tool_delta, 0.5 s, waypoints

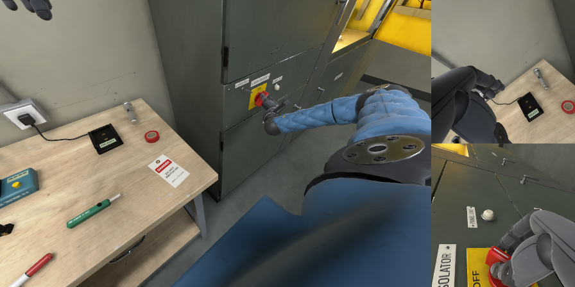R 232 415 703, -40 -20 89, 73 52 44, 10, tips 18 35 123, 25 63 125, 6 59 125, -13 56 120. L -280 36 337, 0 100 0, 65 0 -76, 96, tips 17 13 122, 29 -106 123, 6 -107 125, -18 -107 121. Camera 516, 0 73 69, 100 0 0

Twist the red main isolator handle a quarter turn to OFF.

R497495500512505460490t499525489i498478491m500492497r500496499 L499500500500500500500
